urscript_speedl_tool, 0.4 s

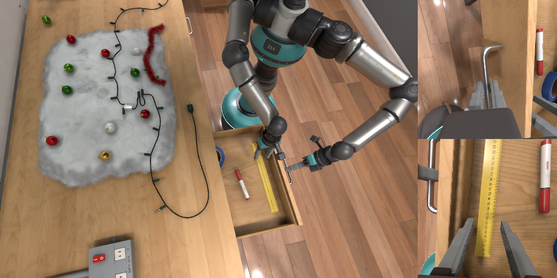R 267 882 275, 3 98 -17, -98 0 -21, 44. L 380 901 224, -58 81 -11, -79 -59 -16, 10. Camera 935, 4 93 37, 100 -4 0

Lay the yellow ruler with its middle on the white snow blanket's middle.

speedl(in_tool([-0.012, 0.000, 0.068, 0.02, 0.01, 0.00]), a=5) # right
rq_move(116) # right
speedl(in_tool([0.000, 0.000, 0.000, 0.00, 0.00, 0.00]), a=5) # left
rq_move(255) # left
